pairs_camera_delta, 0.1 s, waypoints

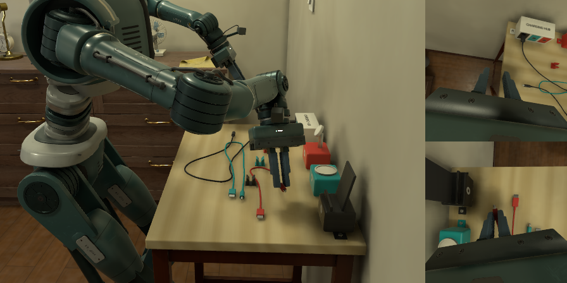R 146 86 942, 10 99 -9, -98 8 -17, 9. L 93 -198 1436, 54 81 24, -14 37 -92, 30. Base. Camera 496, -2 -93 -38

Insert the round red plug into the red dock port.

R: position x=+2 y=-6 z=+12 rotation rx=+0.0 ry=-4.7 rz=-1.9 grip=-9 | L: rotation rx=+0.0 ry=-0.3 rz=+0.1 | base forward=+0 left=+0 turn_left=+0.0
